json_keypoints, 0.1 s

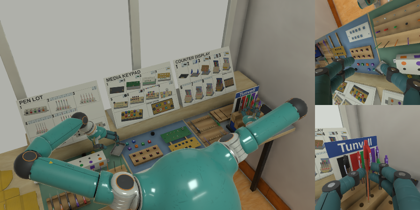R 360 -650 201, 78 -63 -4, -63 -77 -7, 6, tips 0 -12 145, 12 11 146, -12 11 146. L 421 160 235, 1 -50 -86, 34 82 -47, 50, tips 0 34 145, 12 -33 147, -12 -32 146. Base. Camera -542 394 1259, 69 -35 -63, -45 -89 0
{"right": {"points": [266.3, -574.5, 205.9, 367.6, -640.0, 201.6, 351.4, -659.8, 199.9], "thumb": [0.0, -12.1, 145.3], "index": [11.5, 10.8, 146.2], "middle": [-11.5, 10.5, 146.1]}, "left": {"points": [420.4, 220.4, 338.4, 433.0, 188.6, 218.2, 409.7, 131.8, 251.0], "thumb": [0.0, 34.0, 145.2], "index": [11.5, -32.9, 146.6], "middle": [-11.5, -32.5, 146.2]}, "base": [0.0, 0.0, 0.000]}

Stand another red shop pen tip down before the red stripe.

{"right": {"points": [282.5, -587.1, 192.7, 381.4, -655.8, 192.7, 368.7, -671.3, 192.7], "thumb": [0.0, -2.4, 141.2], "index": [11.5, 5.0, 143.7], "middle": [-11.5, 4.5, 143.6]}, "left": {"points": [420.3, 220.4, 338.8, 433.1, 188.7, 218.6, 409.7, 131.7, 251.4], "thumb": [0.0, 33.7, 145.4], "index": [11.5, -32.3, 146.5], "middle": [-11.5, -32.8, 146.3]}, "base": [0.0, -0.1, 0.000]}
